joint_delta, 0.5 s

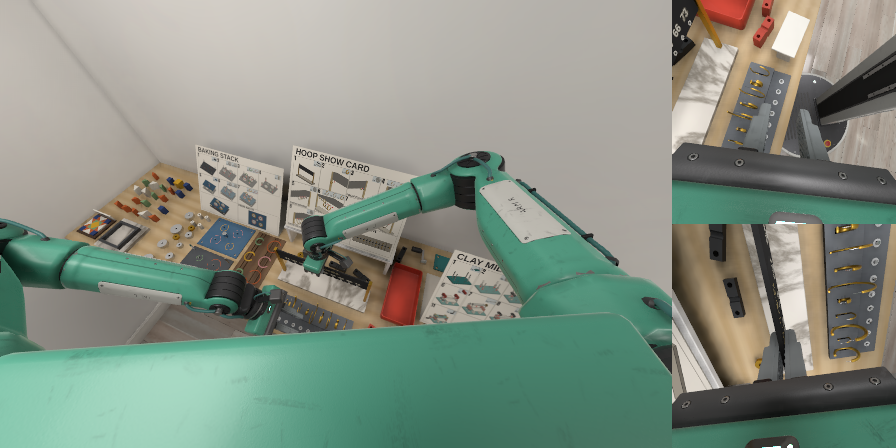R joints 75 12 -113 102 -111 69 -149, 434 26 160, 0 0 -100, -91 42 0, 4. L joints 74 51 -126 133 -121 28 -21, 263 97 202, -18 -60 -78, -95 30 -1, 30. Torso joints 909. Base. Camera 128 -3 840, 58 -4 -82, -6 -100 0

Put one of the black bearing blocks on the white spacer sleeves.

R509502505511505507504496 L498501501501497501502500 B500500500
